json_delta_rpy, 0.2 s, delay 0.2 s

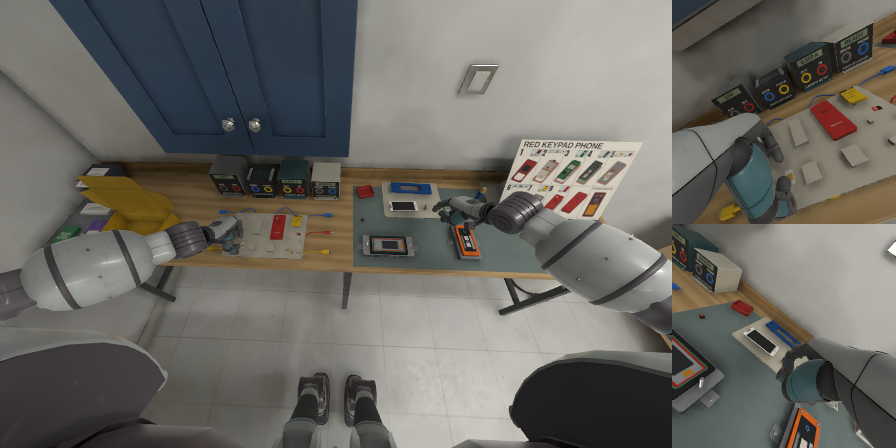R 566 -384 94, -1 0 -100, 98 17 -1, 0, tips 44 96 117, 40 136 150, 7 50 80. L 510 377 26, 0 -9 -100, -99 -10 1, 13, tips 24 -34 133, 26 -82 135, 9 -54 93. Base. Head 2 56. Camera 111 2 758, 56 2 -83, 3 -100 0

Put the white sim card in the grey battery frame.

{"left": {"position": {"x": 0.2, "y": -0.3, "z": -6.0}}}
